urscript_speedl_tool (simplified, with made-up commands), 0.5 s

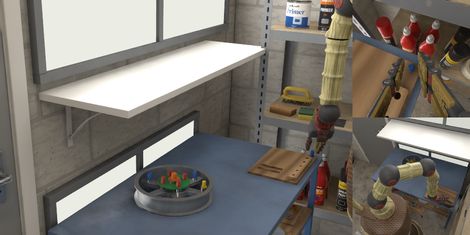R 592 761 1881, 5 76 65, 100 0 -8, 28. Base. Camera 819, 1 32 95, 100 -2 0

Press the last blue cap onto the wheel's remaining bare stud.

speedl(in_tool([-0.015, -0.001, 0.017, 0.00, 0.00, 0.00]), a=5)
rq_move(239)
set_base([0.000, 0.000, 0.000])
